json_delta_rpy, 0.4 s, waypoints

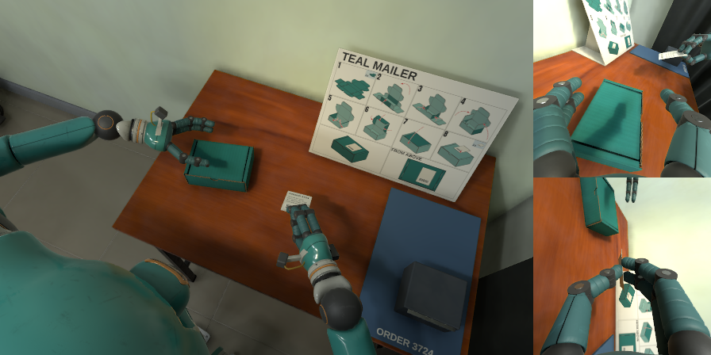R 446 -85 904, 57 76 -32, 38 11 92, 0, tips 0 -6 145, 12 7 146, -12 7 146. L 485 209 884, 51 -81 -29, -80 -58 19, 110, tips 0 64 146, 12 -63 147, -12 -63 147. Base. Camera 173 -212 1644, 37 28 -89, 57 -82 -1

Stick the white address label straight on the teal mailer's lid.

{"right": {"position": {"x": 27.0, "y": 159.4, "z": -5.7}, "rotation": {"roll": -0.1, "pitch": 3.7, "yaw": 3.0}, "thumb": {"thumb_x": 0.0, "thumb_y": 10.2, "thumb_z": -5.5}, "index": {"index_x": 0.0, "index_y": -8.4, "index_z": -3.7}, "middle": {"middle_x": 0.0, "middle_y": -9.0, "middle_z": -4.5}}, "left": {"position": {"x": 62.7, "y": 57.9, "z": -39.5}, "rotation": {"roll": -2.4, "pitch": 1.3, "yaw": 1.1}, "thumb": {"thumb_x": 0.0, "thumb_y": 0.7, "thumb_z": 0.4}, "index": {"index_x": 0.0, "index_y": 0.5, "index_z": -0.3}, "middle": {"middle_x": 0.0, "middle_y": 0.2, "middle_z": 0.4}}, "base": {"forward": 0.2, "left": 0.0, "turn_left": 0.0}}
